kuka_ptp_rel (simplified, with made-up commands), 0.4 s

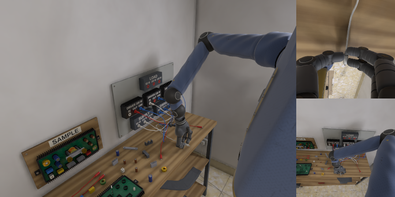R joints 94 37 -129 123 -69 -15 -99, 532 -274 32, -6 -21 -98, 4 -98 21, 4, tips 0 -14 158, 15 10 160, -15 14 160. Torso joints 828. Base. Camera 113 538 750, 60 -70 -40, -77 -63 -6

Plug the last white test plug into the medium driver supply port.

PTP_REL {A1 6.84, A2 3.33, A3 3.10, A4 7.37, A5 -3.30, A6 7.73, A7 14.36}
GRIP(0.2)
SET_thumb({thumb_x 0.0, thumb_y 2.4, thumb_z -1.6})
SET_index({index_x 0.0, index_y -1.6, index_z -0.8})
SET_middle({middle_x 0.0, middle_y -1.7, middle_z -1.1})
SET_torso({t1 1.0})
